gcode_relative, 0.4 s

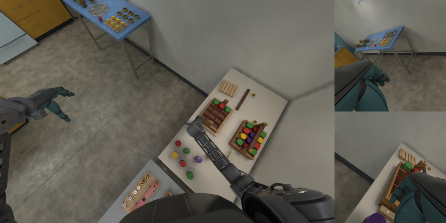R 386 -264 918, 0 0 -100, 64 -77 0, 38, tips 15 10 124, 15 83 125, 7 44 74, -10 40 66. L 460 364 1350, 0 0 -100, -100 0 0, 96, tips 15 12 123, 21 -106 124, 4 -106 125, -13 -107 122. Base. Camera 213 -9 1781, 33 -6 -94, -18 -98 0

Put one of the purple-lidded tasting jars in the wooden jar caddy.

T1 G91 G1 X-1.0 Y2.6 Z-4.3
